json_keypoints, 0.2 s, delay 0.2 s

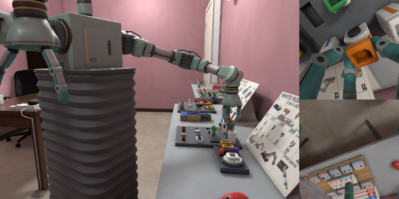R 329 -380 349, 0 0 -100, 49 87 0, 142, tips 0 -82 147, 71 41 147, -71 41 147. L 535 432 102, 1 -2 -100, -42 91 -3, 19, tips 0 42 146, 5 -1 147, -5 -1 147. Base. Camera 763 -602 413, -56 81 -18, 82 57 -2
{"right": {"points": [329.4, -379.9, 469.3, 289.3, -450.4, 349.3, 368.8, -309.1, 349.2], "thumb": [0.0, -81.8, 146.7], "index": [70.7, 40.8, 146.7], "middle": [-70.7, 40.8, 146.7]}, "left": {"points": [533.5, 434.7, 221.9, 526.9, 449.8, 101.4, 543.4, 414.3, 102.4], "thumb": [0.0, 42.2, 146.2], "index": [5.3, -1.3, 147.0], "middle": [-4.9, -1.2, 146.9]}, "base": [0.0, 0.0, 0.000]}

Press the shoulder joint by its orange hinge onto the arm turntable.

{"right": {"points": [329.4, -380.2, 469.2, 289.3, -450.5, 349.2, 368.8, -309.3, 349.2]}, "left": {"points": [546.6, 392.3, 298.3, 537.8, 411.3, 177.8, 558.0, 367.9, 179.0], "thumb": [0.0, 26.9, 143.1], "index": [-17.2, 9.7, 131.2], "middle": [17.2, 9.7, 131.2]}, "base": [-0.1, 0.0, 0.000]}
